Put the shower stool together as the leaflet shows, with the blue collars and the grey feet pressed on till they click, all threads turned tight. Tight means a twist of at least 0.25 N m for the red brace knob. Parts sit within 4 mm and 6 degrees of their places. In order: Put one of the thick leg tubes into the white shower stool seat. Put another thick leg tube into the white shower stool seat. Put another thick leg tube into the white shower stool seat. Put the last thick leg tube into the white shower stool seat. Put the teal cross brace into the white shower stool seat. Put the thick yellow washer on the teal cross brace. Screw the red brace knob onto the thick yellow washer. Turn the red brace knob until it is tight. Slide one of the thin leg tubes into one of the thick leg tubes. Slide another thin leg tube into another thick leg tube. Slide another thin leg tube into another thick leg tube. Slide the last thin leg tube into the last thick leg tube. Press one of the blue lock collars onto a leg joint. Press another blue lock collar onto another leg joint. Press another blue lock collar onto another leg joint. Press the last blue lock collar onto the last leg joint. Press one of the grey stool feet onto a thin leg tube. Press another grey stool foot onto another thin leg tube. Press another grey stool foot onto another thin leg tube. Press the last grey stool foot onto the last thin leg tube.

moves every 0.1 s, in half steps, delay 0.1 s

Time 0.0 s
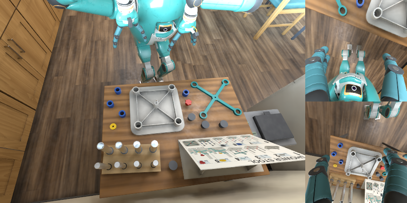C563 R478616393500600500592500540126t500425646i512574647m488574647e409579411 L546633410499600500408499460126t500575645i512426647m488426647e617586431

hold
B504497500
B513491500
B525483499
B535475499
B540471499
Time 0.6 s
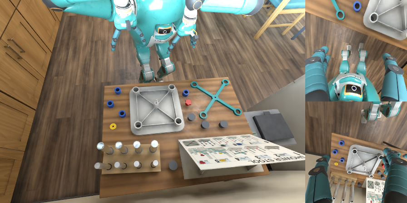C563 R476616385500600499592500539126t500425646i512574647m488574647e408579405 L544632402499600499408499460126t500575645i512426647m488426647e616586425

B540472499
B534476498
B524483499
B512492500
hold
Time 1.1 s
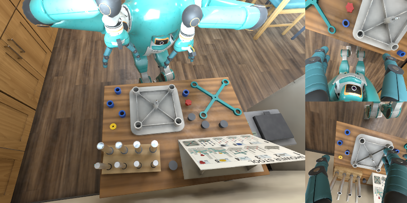C563 R471616363500600500592500539126t500425646i512574647m488574647e403579383 L539633379499600500408499460126t500575645i512426647m488426647e610586402

hold
hold
hold
hold
hold
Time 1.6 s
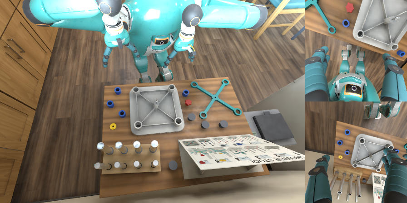C563 R471616363500600500592500539126t500425646i512574647m488574647e403579383 L539633380499600500408499460126t500575645i512426647m488426647e610586401

hold
R497500490498498500500t500506500i500494500m500494500
R495500478498496498500t500512500i500488500m500488500
R492500462496494498500
R491500448494492498500t500510499i500490499m500490499
R488500433492488496500t500507500i500489500m500489500
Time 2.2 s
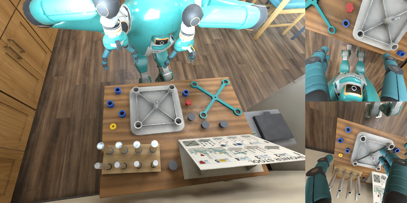C563 R471616359501600498591500542111t500435646i512563647m488563647e402580382 L539633380499600499408499460126t500575645i512426647m488426647e610586401

R486500423492486494500t500506500i500489500m500489500
R484500417490486495500t500505500i500488500m500488500
R484500415490486495500t500506500i500489500m500489500
R484500417490484495500t500507500i500489500m500489500
R486500417490484495500t500508500i500488500m500488500
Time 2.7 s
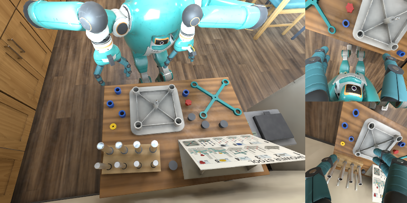C563 R467616338506599491585499552086t500444646i512548647m488548647e403580381 L539633380499600499408499460126t500575645i512426647m488426647e610586401

R486500415488486495500t500509500i500488500m500488500
R486500415488486495500t500509500i500488500m500488500
R486500415490486495500t500509500i500490500m500490500
R486498415492486492500t500509500i500495500m500495500
R486498415492486492500t500511500i500496500m500496500
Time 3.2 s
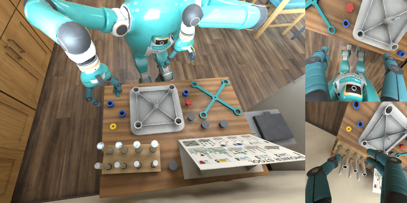C563 R462616315513598484577500564058t500457646i512532647m488532647e408575380 L539633380499600499408499460126t500575645i512426647m488426647e610586401

R486500417492486494500t500512500
R488504415492488494500t500504499i500495499m500495499
R488506415492488492500t500513497i500488497m500488497
R488514419492488492500t500504499i500497499m500497499
R488522425492488492500t500513497i500493498m500493498
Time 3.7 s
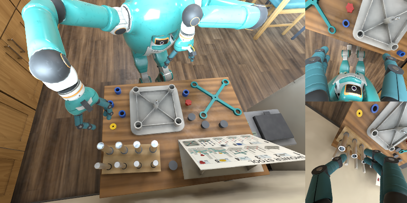C563 R458617293521596481569499573039t500469645i512525646m488525646e420570373 L539633380499600499408499460126t500575645i512426647m488426647e610586401

R491532436494488494500t500498501i500506501m500506501
R491538452494490494500e518536467
R494538470496494496500t500494502e503534478
R493536482496496496500i500503501m500503501
R499530490
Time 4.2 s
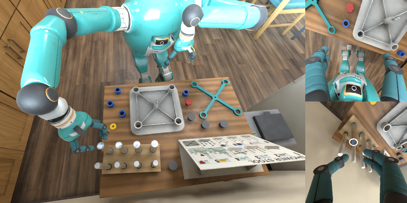C563 R455625278528594479562500579036t500473645i512526646m488526646e428577363 L539633380499600500408499460126t500575645i512426647m488426647e610586401

R500526496498498498500
R500518498
R500512500500498500500
R500506500
hold
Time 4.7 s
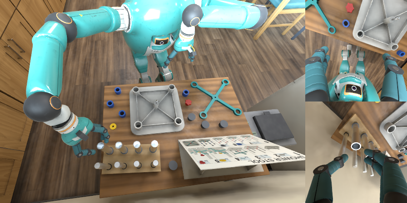C563 R455631276530593478560500580038t500472645i512527647m488527647e427580363 L539633380499600499408499460126t500575645i512426647m488426647e610586401

R500502500
hold
hold
hold
R494520502
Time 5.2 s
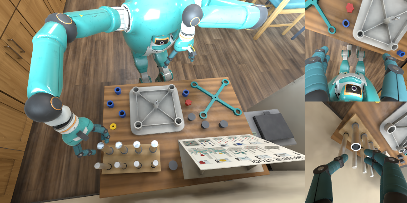C563 R455632276530593478560500580038t500472645i512527647m488527647e427580363 L539633380499600500408499460126t500575645i512426647m488426647e610586401

R488540505500502500500
R490552505
R496552502t500504500i500496500m500496500
R498544502t500512500i500488500m500488500
R500530502
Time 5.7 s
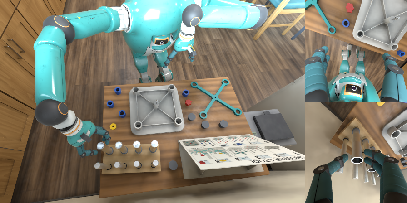C563 R454643277529593478560500580035t500473645i512526647m488526647e424582363 L539633380499600500408499460126t500575645i512426647m488426647e610586401

R500516500t500503500i500498500m500498500
Rt500506497i500496498m500495498
Rt500514494i500490496m500490496
Rt500521491i500484494m500484494
Rt500519492
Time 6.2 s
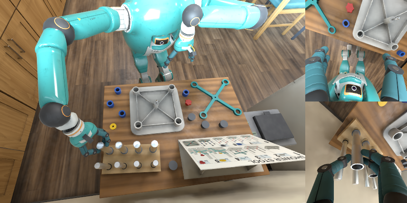C563 R454646277530593478560500580020t500482645i512519646m488518646e423583363 L539633380499600500408499460126t500575645i512426647m488426647e610586401

Rt500519492i500484495m500485495
hold
hold
Ri500484494
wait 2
R500486500
R502470500500500502500
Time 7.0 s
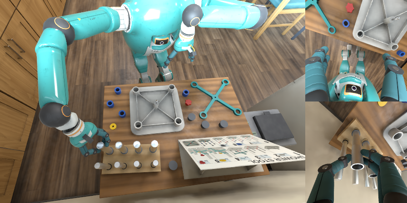C563 R454645277529593478560500580019t500482645i512518646m488518646e424583363 L539633380499600500408499460126t500575645i512426647m488426647e610586401

R502454500
R502442502500498500500
R503426510500494500500
R507418524500488500500
R515424551500476500500
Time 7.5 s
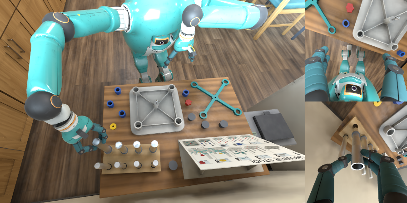C563 R454633278529593478559500581019t500482645i512518646m488518646e425580364 L539633380499600500408499460126t500575645i512426647m488426647e610586401

R524438581502466502500
R532456604502460502500
R534474616502456502500
R536486620504452502500
R536490620504452502500
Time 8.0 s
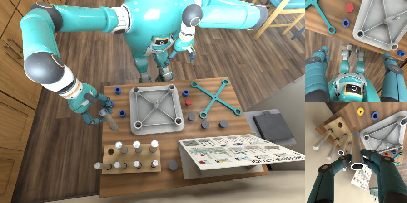C563 R461618300533593488531501595019t500482645i512518646m488518646e412579373 L539633380499600500408499460126t500575645i512426647m488426647e610586401

R538490622504452500500
R536492622504454502500
R538492622504454502500
R538492622504456502500
R538498622504456502500
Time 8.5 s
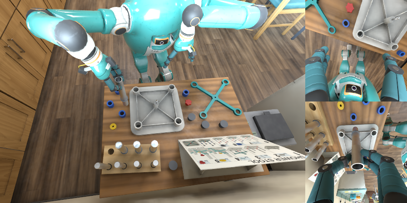C563 R471616332533594504488500599019t500482645i512518646m488518646e402586378 L539633380499600500408499460126t500575645i512426647m488426647e610586401

R536506618504458502500
R531524602504462500500
R526540579504466500500
R517548549502474500500
R509546526502482500500
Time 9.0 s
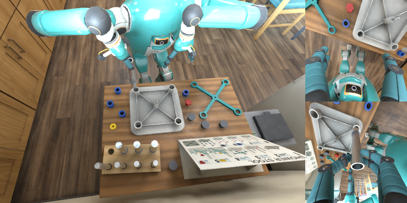C563 R481621362528595517452499587019t500482645i512518646m488518646e400588379 L539633380499600500408499460126t500575645i512426647m488426647e610586401

R503534512502490500500
R500522504502494500500
R500512500
R500506500
hold
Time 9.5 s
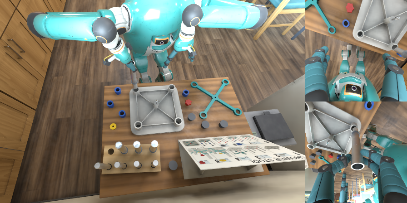C563 R481628364526594519445498584019t500482645i512518646m488518646e399590379 L539633380499600500408499460126t500575645i512426647m488426647e610586401

hold
R500500500
hold
hold
R504502498
R506506496498500500500
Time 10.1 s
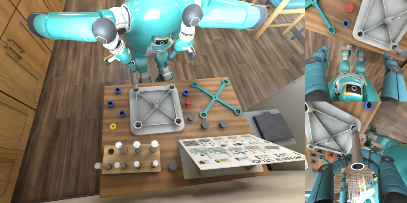C563 R481628364526594520445498584019t500482645i512518646m488518646e399590379 L539633380499600500408499460126t500575645i512426647m488426647e610586401

R504512496
R502518498
R500520500
R500522500
R500524500
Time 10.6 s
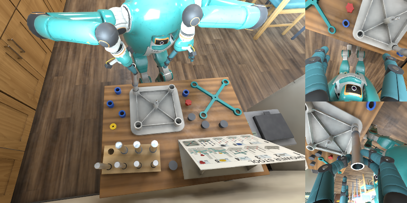C563 R482632364526595519445499584019t500482645i512518646m488518646e399590379 L539633380499600500408499460126t500575645i512426647m488426647e610586401

R500530500
R500536500
R500538500
R498532500
R498524500
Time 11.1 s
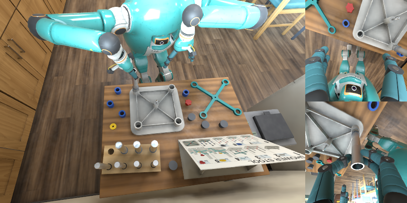C563 R482641364526595519445498584019t500482645i512518646m488518646e398592379 L539633380499600500408499460126t500575645i512426647m488426647e610586401

R500514500
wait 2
R500500500t500509496i500492497m500492497
R500498500t500501500i500499500m500499500
Rt500499500i500501500m500501500
Rt500498500i500503500m500503500
Rt500497500i500504500m500504500
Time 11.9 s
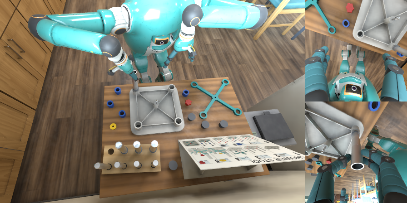C563 R482643364526595519445499584022t500480645i512520646m488519646e398593379 L539633380499600500408499460126t500575645i512426647m488426647e610586401

R500498500t500501500i500499500m500499500
R500486500t500494500i500506500m500506500
R500474500t500493500m500506500
R500458500
R500446498
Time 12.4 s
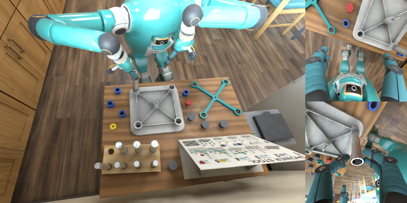C563 R482639364526595519445499584034t500474645i512525646m488525646e398592379 L539633380499600500408499460126t500575645i512426647m488426647e610586401

R500432492500504500500
R499424482500512500500
R496428456500524500500
R492440428500534498500
R489462402500544498500
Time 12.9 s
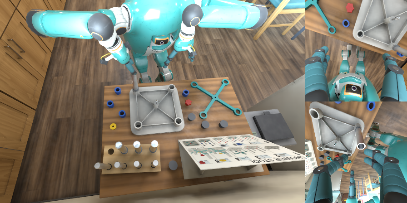C563 R481621357529595515457499590038t500472645i512527646m488527646e400588379 L539633380499600499408499460126t500575645i512426647m488426647e610586401

R486482387500552498500
R486492379498556498500
R485498375498556498500
R485500375498556500500e535474482
R486500377498556500500e541476478
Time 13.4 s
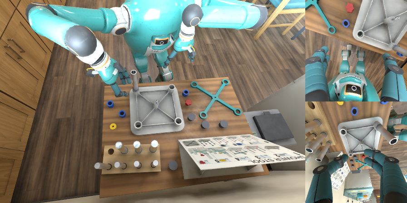C563 R477617325534594500504499600038t500472645i512527646m488527646e406581377 L539633380499600499408499460126t500575645i512426647m488426647e610586401

R486502377496554498500e549470477
R487502374496552498500
R488506376496550498500
R488518380496550500500
R489536400496544500500
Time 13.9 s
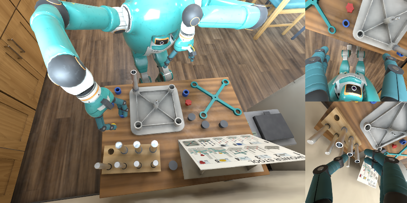C563 R473617292531593483550499587038t500472645i512527646m488527646e422573370 L539633380499600499408499460126t500575645i512426647m488426647e610586401

R494550424496538500500
R496552454498528498500e515522479
R497548478498518498500e495522488
R497536490498512500500
R500524498498508500500
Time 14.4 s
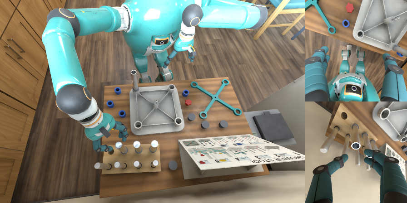C563 R471629278526593474571500570038t500472645i512527646m488527646e431576363 L539633380499600500408499460126t500575645i512426647m488426647e610586401

R502512500
R500506500
hold
hold
hold
R498522500
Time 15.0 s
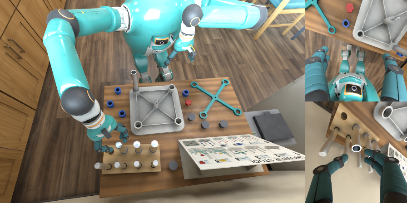C563 R471631278525593473573500568038t500472645i512527646m488527646e431577363 L539633380499600499408499460126t500575645i512426647m488426647e610586401

R498542500
R498554500
R500550500t500503500i500496500m500496500
R500542502t500511500i500489500m500488500
R500530502i500489500
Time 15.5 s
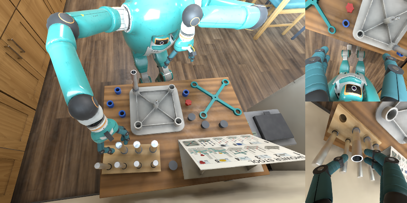C563 R471641278525593473573501568037t500472645i512527646m488527646e429580362 L539633380499600500408499460126t500575645i512426647m488426647e610586401

R498516500t500510500i500490500m500489500
Rt500504499i500497499m500497499
R500502500t500511495i500492497m500491496
Rt500519491i500487494m500486493
Rt500519491i500486494m500485493
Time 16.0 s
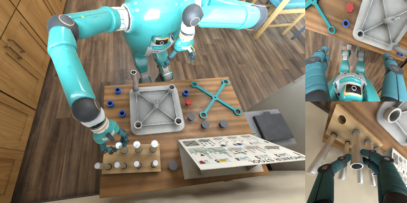C563 R471645278525593473573501568021t500481645i512518646m488518647e429581362 L539633380499600499408499460126t500575645i512426647m488426647e610586401

Rt500520492i500485495m500483494
hold
Rm500484494
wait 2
R500486500
R500470500
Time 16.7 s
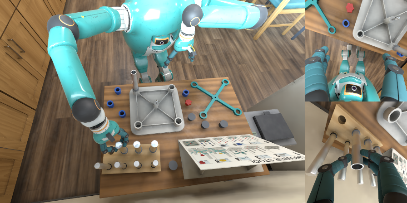C563 R471645278525593473573500568018t500482645i512517646m488518646e429581361 L539633380499600500408499460126t500575645i512426647m488426647e610586401

R500454498
R502444502
R511430519
R520426543502500502500
R534442574504500502500
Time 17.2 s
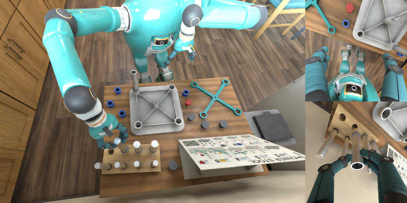C563 R473631280525593473573500568018t500482645i512517646m488518646e429577363 L539633380499600500408499460126t500575645i512426647m488426647e610586401

R547462598506500502500
R547476602506500502500
R543484592
R534502574504500502500
R525518553
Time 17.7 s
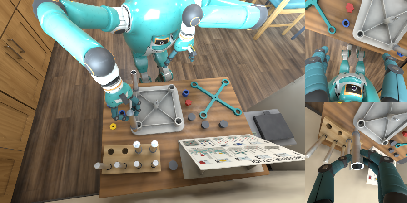C563 R484622304524594475573500568018t500482645i512517646m488518646e420572371 L539633380499600500408499460126t500575645i512426647m488426647e610586401

R514526529504500500500
R505524512
R500518504
hold
hold
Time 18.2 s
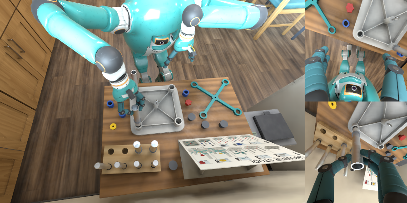C563 R487628310523595477573499568018t500482645i512517646m488518646e418573372 L539633380499600500408499460126t500575645i512426647m488426647e610586401

R500500500
hold
hold
R500508500
R500516500500500502500
R500522500
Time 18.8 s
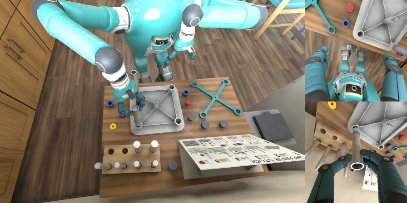C563 R487628310523595477573498568018t500482645i512517646m488518646e418573372 L539633380499600500408499460126t500575645i512426647m488426647e610586401

R502522500
R500524500
R500528500
R500536500
R500540500
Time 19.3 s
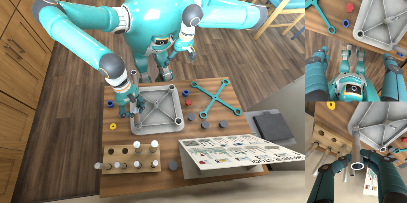C563 R487635310522595477573499568018t500482645i512517646m488518646e418574371 L539633380499600499408499460126t500575645i512426647m488426647e610586401

R500534500
R500524500
R500512500
hold
hold
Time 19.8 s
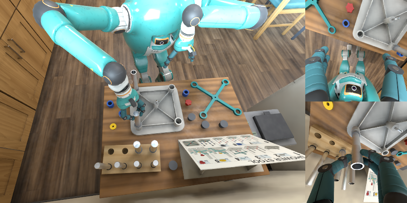C563 R487643310522595477573499568018t500482645i512517646m488518646e418575370 L539633380499600499408499460126t500575645i512426647m488426647e610586401

Rt500510496i500492497m500491497
Rt500499500i500499500m500499500
R500500500t500498500i500502500m500501500
Rt500498500i500503500m500503500
R500500500t500497500i500504500m500504500
R500498500t500494500i500508500m500507500
R500486500t500494500
R500474500i500505500
R500460500
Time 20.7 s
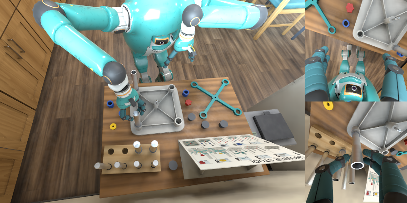C563 R487642310522595477573499568033t500475645i512525647m488525647e418575370 L539633380499600500408499460126t500575645i512426647m488426647e610586401

R498450500
R490440501
R476442503
R444472507
R412508511
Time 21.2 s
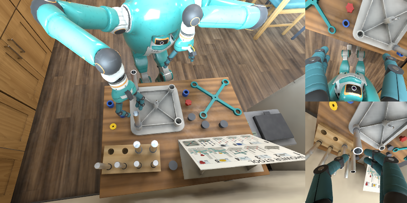C563 R485628310523595477573499568037t500473645i512527647m488526647e416574373 L539633380499600500408499460126t500575645i512426647m488426647e610586401

R392536512
R390548512498500502500
R396550511
R406544511
R422538510e464568532
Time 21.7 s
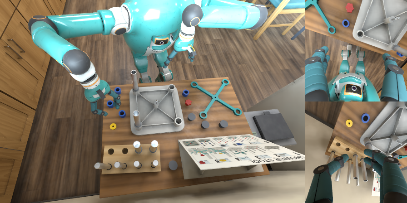C563 R458637313523595477573500568037t500473645i512527647m488527647e396597380 L539633380499600499408499460126t500575645i512426647m488426647e610586401

R440528507e475546527
R458520504
R474512501
R486508501
hold
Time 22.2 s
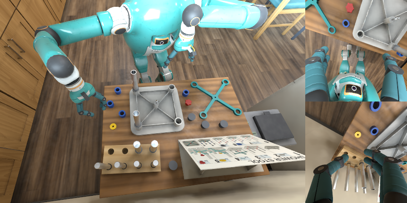C563 R444644315522595477573500568037t500473645i512527647m488527647e390610386 L539633380499600499408499460126t500575645i512426647m488426647e610586401

R498500500
hold
R500500500
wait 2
B501498500
B506493500
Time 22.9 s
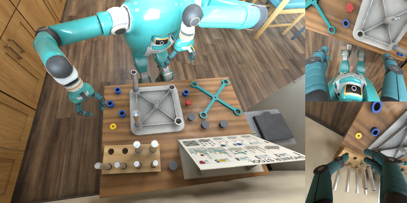C563 R443644315522595477573500568037t500473645i512527647m488527647e389611387 L539633380499600500408499460126t500575645i512426647m488426647e610586401

B514486500
B521478500
B527472500
B530469500
B531468500
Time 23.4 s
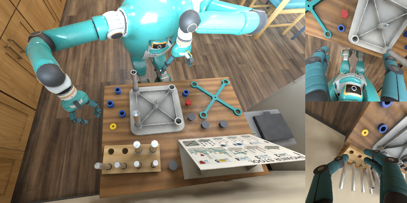C563 R438644304522595477573500568037t500473645i512527647m488527647e385611376 L534633369499600499408499460126t500575645i512426647m488426647e606586390

B530468499
B528471499
B524475500
B518482500
B510489500
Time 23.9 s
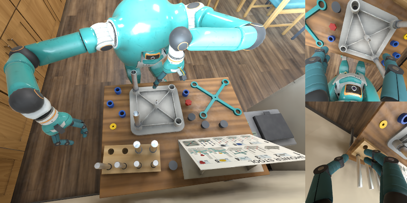C563 R429645283522595477573500568037t500473645i512527647m488527647e376611355 L525633348499600500408499461126t500575645i512426647m488426647e597586369

hold
hold
hold
hold
hold
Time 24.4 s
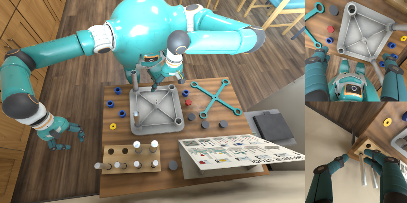C563 R428644281522595477573500568037t500473645i512527647m488527647e374611352 L524632345499600499408499461126t500575645i512426647m488426647e595586366

hold
hold
L500498494500496500500t500494500i500506500m500506500
L497498486502492500500t500488500i500512500m500512500
L495494476504486502500t500488500i500512500m500512500
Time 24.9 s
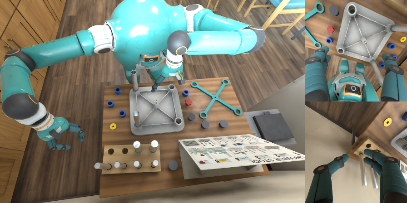C563 R428644280522595477573500568037t500473645i512527647m488527647e374611352 L524632344499600500409499459126t500572646i512429647m488429647e595586366

L492492468504480502500t500490500i500511500m500511500
L490490456504472504500t500493500i500511500m500511500
L489488448506466506500t500494500i500511500m500511500
L489488442508462506500t500495500i500511500m500511500
L487488439506458506500t500494500i500511500m500511500
